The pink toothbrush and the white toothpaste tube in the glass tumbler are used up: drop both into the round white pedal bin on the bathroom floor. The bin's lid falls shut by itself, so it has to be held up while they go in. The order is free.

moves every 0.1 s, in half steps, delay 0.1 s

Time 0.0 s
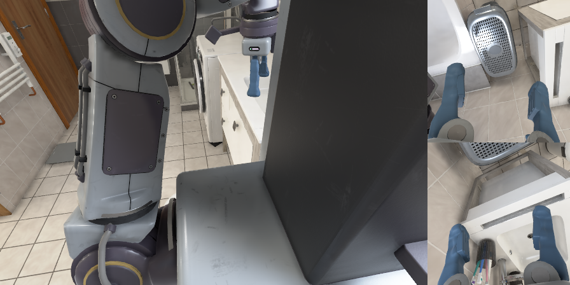C540 R597564369498599512400497502072e561508317 L520551353508600503537494593072e481508305

hold
B501501498
B503504493
B506509487
B510514480
B513518473
B516522466
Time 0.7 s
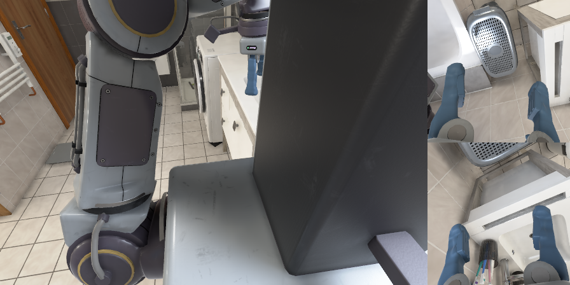C540 R597564368498599512400497506072e559508317 L519551355509600503540494591072e479508308

B519525460
B522529454
B525533449
B528536444
B531539439
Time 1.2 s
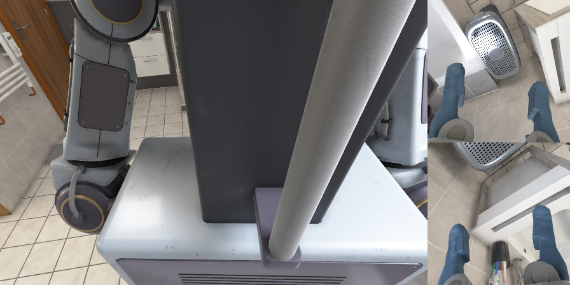C540 R594564364500599512402497522072e549508321 L516551365509600502554494584072e469508325

B533541434
B535543430
B537546427
B538548424
B540549421
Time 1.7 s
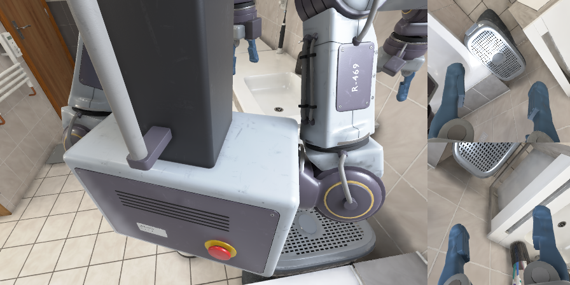C540 R590564361503599512411497546072e535508330 L514551381509600499574494567072e458508354

B541550419
B542551417
B542552416
B543552416
B543552417
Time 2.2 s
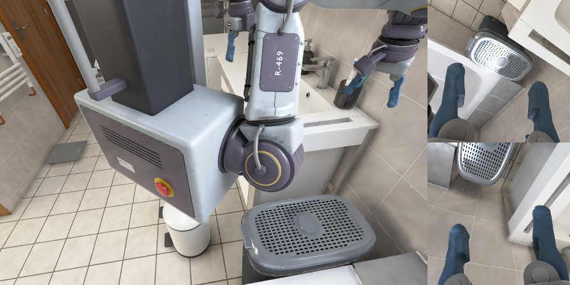C540 R583564357506599510430497571072e522508345 L518551400508600497591494541072e456508391

B542552417
B541551418
B540549420
B539548423
B538547426
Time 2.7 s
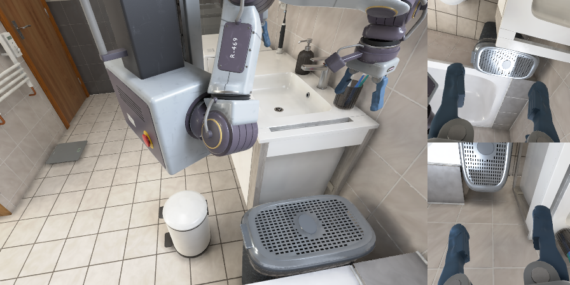C540 R576564356509599508455497589072e514508363 L527551417507600494599494511072e466508428

B536545429
B533542432
B531539437
B529536442
B526534447
